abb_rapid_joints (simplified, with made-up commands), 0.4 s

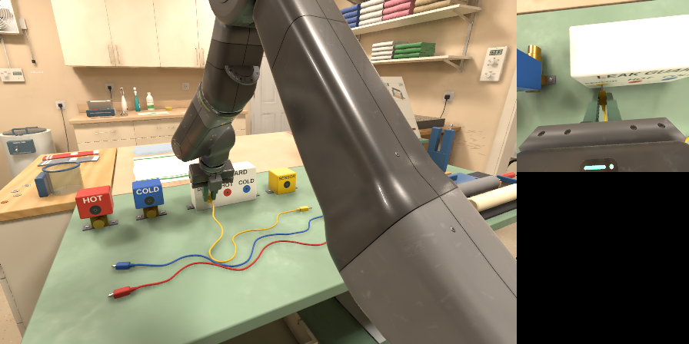R joints -24 50 74 -11 28 18, 718 202 939, 47 11 -88, 25 -97 1, 13. Torso joints 471. Camera -8 189 1260, 93 -17 -33, -18 -98 0
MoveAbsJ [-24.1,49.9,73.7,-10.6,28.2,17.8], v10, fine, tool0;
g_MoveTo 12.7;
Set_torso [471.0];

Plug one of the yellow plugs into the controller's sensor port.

MoveAbsJ [-23.7,51.8,70.0,-9.8,29.8,16.6], v40, fine, tool0;
g_MoveTo 0.0;
